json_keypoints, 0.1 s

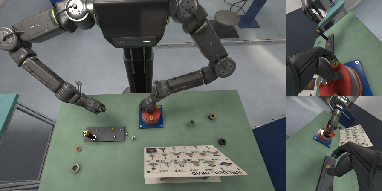R 344 -222 203, 0 0 -100, 26 97 0, 37, tips 12 15 105, 20 64 105, 5 64 106, -9 34 55, -18 33 50. L 305 41 117, 1 0 -100, -38 92 -1, 33, tips 13 -17 104, 21 -62 106, 5 -62 105, -8 -34 56, -18 -33 50. Base. Camera 651 36 936, -46 -1 -89, 2 100 -2
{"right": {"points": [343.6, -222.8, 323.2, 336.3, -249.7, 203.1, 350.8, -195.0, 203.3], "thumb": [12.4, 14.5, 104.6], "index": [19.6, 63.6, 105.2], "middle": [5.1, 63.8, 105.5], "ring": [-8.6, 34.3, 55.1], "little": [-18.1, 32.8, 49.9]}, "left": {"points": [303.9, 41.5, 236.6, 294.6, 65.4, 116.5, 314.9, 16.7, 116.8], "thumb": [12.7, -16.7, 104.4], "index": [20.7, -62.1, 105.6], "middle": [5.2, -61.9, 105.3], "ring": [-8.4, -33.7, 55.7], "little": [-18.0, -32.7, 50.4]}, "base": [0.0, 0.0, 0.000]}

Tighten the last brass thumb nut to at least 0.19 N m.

{"right": {"points": [341.8, -221.4, 324.2, 334.6, -248.6, 204.1, 349.2, -193.8, 204.2], "thumb": [12.5, 14.4, 104.6], "middle": [5.2, 63.2, 105.3], "ring": [-8.6, 34.3, 54.5], "little": [-17.8, 32.8, 49.8]}, "left": {"points": [298.4, 45.2, 235.2, 291.8, 63.4, 115.3, 304.9, 27.6, 115.2], "thumb": [12.8, -16.6, 104.4], "index": [17.7, -46.1, 100.6], "middle": [5.7, -44.9, 99.2], "ring": [-8.3, -33.8, 55.2], "little": [-18.0, -32.9, 49.8]}}
